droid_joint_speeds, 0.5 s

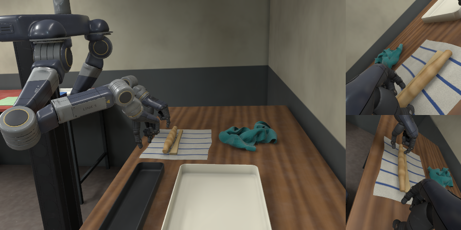R joints 82 58 -100 119 75 -65 -31, 354 -163 940, 0 0 -100, 41 91 0, 21, tips 15 21 125, 15 72 125, 7 43 74, -10 40 66, -22 39 59. L joints 23 -26 -39 128 -13 -58 -8, 368 85 919, 20 -2 -98, -95 24 -20, 23, tips 15 -20 124, 16 -74 125, 6 -44 74, -10 -40 65, -21 -39 59. Torso joints 636. Base. Camera 639 -1202 1351, -16 95 -28, 99 15 -6

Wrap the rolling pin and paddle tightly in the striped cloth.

[-0.25, -0.06, -0.06, 0.01, -0.06, -0.02, -0.03, 0.78, 0.000, 0.000, 0.000, 0.000, 0.000, 0.000, 0.000, 0.000, 0.000, 0.000, 0.000, 0.000, 0.000, 0.000, 0.000, -0.04, 0.49, 0.91, -0.03, 1.46, -1.08, -1.50, 0.76, -0.002, 0.012, 0.003, -0.002, -0.012, 0.003, 0.000, 0.000, 0.006, 0.000, 0.000, 0.003, -0.001, 0.001, 0.003, 0.000, 0.000, 0.000, 0.000]
